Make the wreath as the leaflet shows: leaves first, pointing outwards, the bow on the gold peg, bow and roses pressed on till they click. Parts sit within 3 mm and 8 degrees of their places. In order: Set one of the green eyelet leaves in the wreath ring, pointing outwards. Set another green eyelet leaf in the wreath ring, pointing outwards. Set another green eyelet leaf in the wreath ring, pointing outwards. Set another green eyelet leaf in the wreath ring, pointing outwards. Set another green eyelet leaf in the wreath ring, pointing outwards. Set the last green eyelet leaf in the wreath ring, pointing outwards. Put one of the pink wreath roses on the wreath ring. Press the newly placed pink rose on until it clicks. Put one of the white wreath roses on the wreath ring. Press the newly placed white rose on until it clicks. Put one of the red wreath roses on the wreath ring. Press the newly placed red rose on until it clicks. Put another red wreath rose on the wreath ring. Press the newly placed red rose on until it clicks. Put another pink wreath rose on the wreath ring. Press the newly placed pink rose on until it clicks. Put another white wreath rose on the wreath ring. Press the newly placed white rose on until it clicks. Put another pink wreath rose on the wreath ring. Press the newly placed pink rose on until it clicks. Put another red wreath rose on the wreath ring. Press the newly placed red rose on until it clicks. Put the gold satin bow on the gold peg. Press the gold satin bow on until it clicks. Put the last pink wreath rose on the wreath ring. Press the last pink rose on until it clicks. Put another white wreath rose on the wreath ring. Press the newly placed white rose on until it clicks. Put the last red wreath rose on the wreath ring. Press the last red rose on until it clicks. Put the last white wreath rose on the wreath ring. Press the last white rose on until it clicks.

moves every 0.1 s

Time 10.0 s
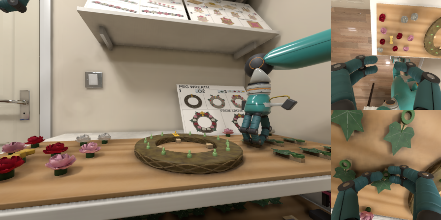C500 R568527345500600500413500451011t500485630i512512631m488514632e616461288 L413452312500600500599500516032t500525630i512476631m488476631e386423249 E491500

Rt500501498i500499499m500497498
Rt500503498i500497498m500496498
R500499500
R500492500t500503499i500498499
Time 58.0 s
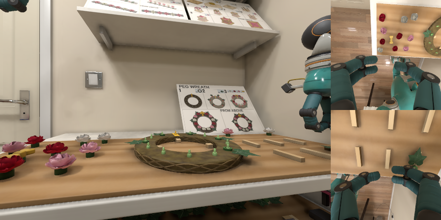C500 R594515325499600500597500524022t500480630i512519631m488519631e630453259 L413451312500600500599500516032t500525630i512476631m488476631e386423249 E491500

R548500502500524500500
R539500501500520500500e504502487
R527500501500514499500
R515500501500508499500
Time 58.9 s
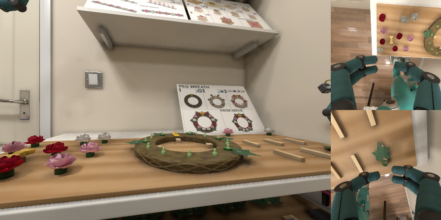C500 R613515326500600500600500491022t500480630i512519631m488519631e632453253 L413451312500600500599500516032t500525630i512476631m488476631e386423249 E491500

R499507500500503500500
R498514499500506500500
R499520499500506500500
R499522499500505500500
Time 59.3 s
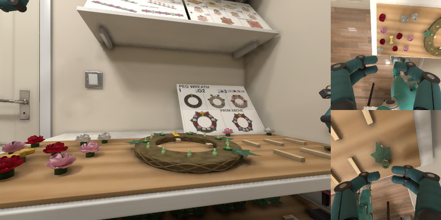C500 R613520325500600500599500484022t500480630i512519631m488519631e632453253 L413451312500600500599500516032t500525630i512476631m488476631e386423249 E491500

R499520499500503500500
R500515500
R500509500
R500503500
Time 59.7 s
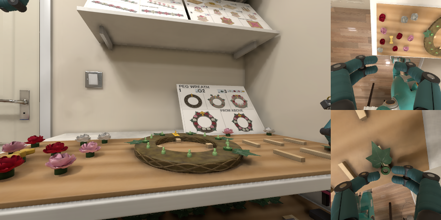C500 R613527325500600500598500482022t500480630i512519631m488519631e632454254 L413451312500600500599500516032t500525630i512476631m488476631e386423249 E491500

hold
hold
R500500500t500505500i500495500m500495500
R500501500
Rt500505500i500495500m500495500
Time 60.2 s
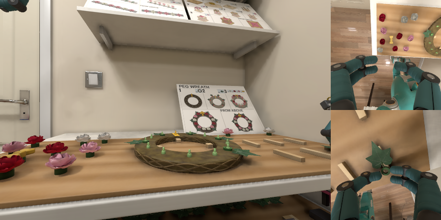C500 R613527325500600500598500482014t500484630i512515631m488515631e632454254 L413451312500600500599500516032t500525630i512476631m488476631e386423249 E491500

Rt500503500i500495500m500495500
Rt500500499i500498500m500495500
Ri500499499m500499499
Rt500501498i500498498m500500498
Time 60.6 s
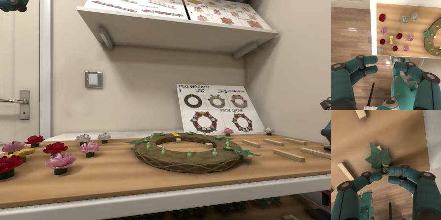C500 R613527325500600500598500482011t500484629i512514631m488511630e632454254 L413451312500600500599500516032t500525630i512476631m488476631e386423249 E491500

hold
Rt500503499i500497499m500498499
R500498500m500498500
R500490500
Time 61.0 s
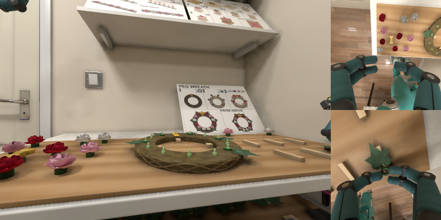C500 R613527325500600500598500482010t500485629i512514630m488511629e632454254 L413451312500600500599500516032t500525630i512476631m488476631e386423249 E491500

R499480500500499500500
R490469499500494500500i500496499
R478464499500487500500
R464475498500479500500t500503499
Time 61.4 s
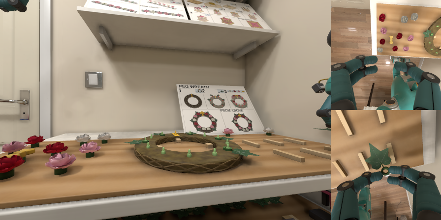C500 R606513325500600501600500496010t500485629i512514631m488510629e632453254 L413451312500600500599500516032t500525630i512476631m488476631e386423249 E491500

R454491497500473500500
R450499497500470500500
R449501497500470500500
R448501497500470500500
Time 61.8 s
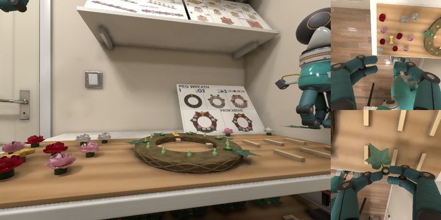C500 R584512324500600501592499539009t500485629i512514631m488510629e630453262 L413451312500600500599500516032t500525630i512476631m488476631e386423249 E491500

R448500497499470500500i500495498
R449500497499469501500e484498532
R449500497500469501500
R449499498501470501500
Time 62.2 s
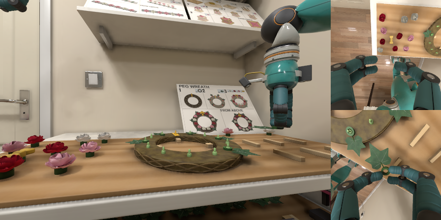C500 R561512322500600500564500577009t500485629i512514631m488510629e623452276 L413451312500600500599500516032t500525630i512476631m488476631e386423249 E491500

R449501497500470500500
R449501497500470500500
R449500498500470501500
R449499498500470501500
